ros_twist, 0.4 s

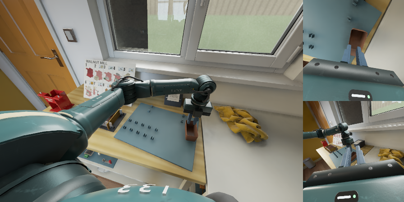R 428 -239 1062, 49 87 0, 87 -49 0, 16. L 515 58 903, 0 1 -100, 33 -94 0, 17. Base. Head 31 39. Camera 103 44 1325, 67 40 -63, 51 -86 0

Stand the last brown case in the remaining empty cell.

right_twist: {linear: {x: 0.000, y: 0.000, z: 0.000}, angular: {x: 0.00, y: 0.00, z: 0.00}}
right_gripper: {position: 0.016}
left_twist: {linear: {x: 0.005, y: -0.015, z: -0.032}, angular: {x: 0.00, y: 0.00, z: 0.01}}
left_gripper: {position: 0.017}
cmd_vel: {linear: {x: 0.000, y: 0.000}, angular: {z: 0.000}}
head: {pan: 0.00, tilt: 0.00}
